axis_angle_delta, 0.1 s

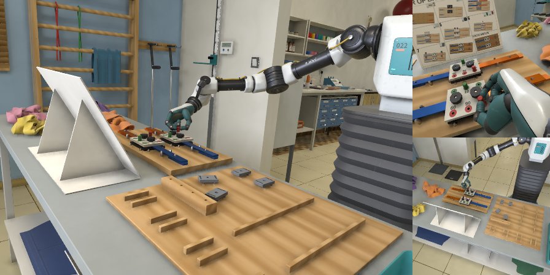R 488 -590 54, 37 61 -70, 86 -51 2, 1, tips 17 34 106, 18 58 108, 6 44 67, -10 41 60, -21 40 54. Base. Camera 1134 333 315, -63 -74 -24, -77 64 7

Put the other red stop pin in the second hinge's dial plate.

position: 0.0 -0.2 -0.3; gripper: 0.0; thumb: 0.0 0.1 0.0; index: 0.1 -0.2 -0.1; middle: 0.0 0.0 0.0; ring: 0.0 0.0 0.0; little: 0.0 0.0 0.0
base: 0.0 0.0 0.0
